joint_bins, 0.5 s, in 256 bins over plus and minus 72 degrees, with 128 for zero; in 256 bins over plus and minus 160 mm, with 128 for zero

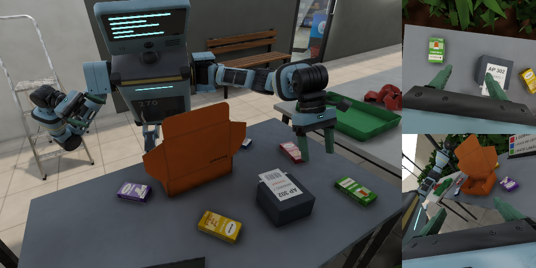R joints 51 38 24 140 -73 85 10, 378 -217 209, 33 90 -28, 83 -42 -37, 110. L joints 126 44 -63 51 -115 89 16, 713 488 167, 40 10 -91, 22 -98 -1, 76. Torso joints 294. Base. Camera 1176 119 572, -84 7 -54, 12 99 -6

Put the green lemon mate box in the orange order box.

128 128 129 129 129 128 128 255 128 129 128 131 128 129 129 176 128 185 155 140
